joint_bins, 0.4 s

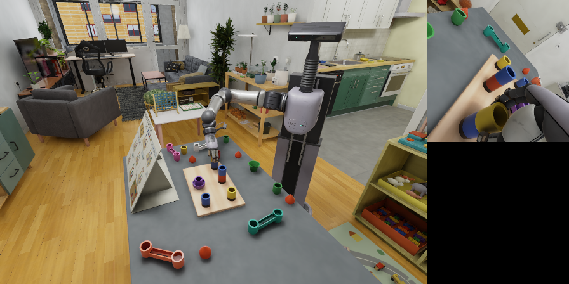R joints 107 84 67 103 -73 -50 -28, 465 -310 77, 2 2 -100, 77 64 3, 34, tips 12 15 104, 20 62 105, 5 61 104, -8 36 47. Torso joints 723. Base. Camera 1173 122 636, -74 -46 -49, -52 85 0

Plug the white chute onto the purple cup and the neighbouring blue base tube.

145 149 141 132 136 91 113 152 129 125 128 128 132 129 128 135 129 128 127 133 128 128 128 128
